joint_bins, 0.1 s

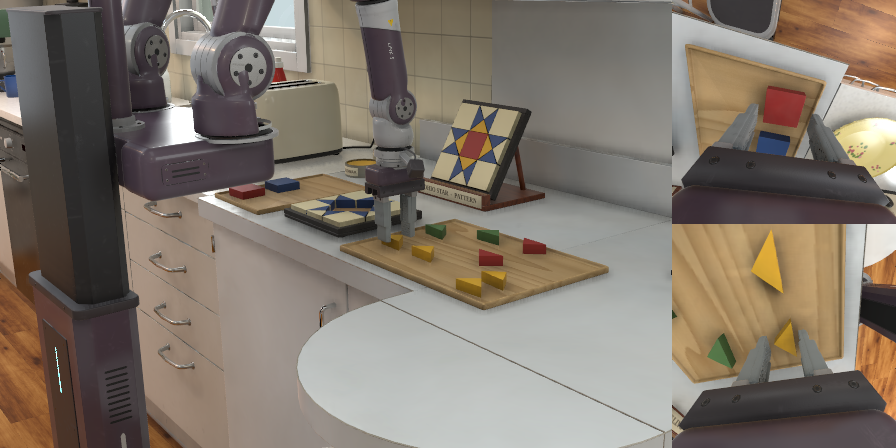R joints 3 20 52 99 -1 9 -89, 357 -205 32, 0 0 -100, -100 6 0, 40. L joints 24 28 31 112 2 9 -23, 343 311 58, 1 0 -100, -5 100 0, 70. Torso joints 839. Base. Camera -617 -1460 499, 54 80 -27, 82 -57 -4

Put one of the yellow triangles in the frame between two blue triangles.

128 128 128 128 128 128 129 66 128 128 128 128 128 128 128 190 128 128 128 128
